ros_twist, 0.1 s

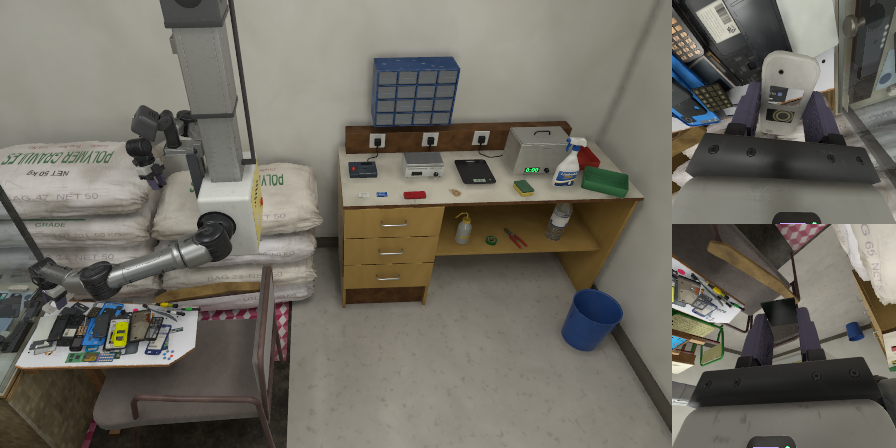R 342 -219 1047, -23 13 -96, -51 -86 0, 30. L 705 173 798, 15 0 -99, 86 -50 13, 50. Base. Camera -300 1356 2156, -5 -75 -66, -100 6 0

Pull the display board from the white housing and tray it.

right_twist: {linear: {x: 0.000, y: 0.000, z: 0.000}, angular: {x: 0.00, y: 0.00, z: 0.00}}
right_gripper: {position: 0.028}
left_twist: {linear: {x: -0.022, y: 0.032, z: -0.094}, angular: {x: 0.08, y: 0.17, z: -0.08}}
left_gripper: {position: 0.040}
cmd_vel: {linear: {x: 0.000, y: 0.000}, angular: {z: 0.00}}
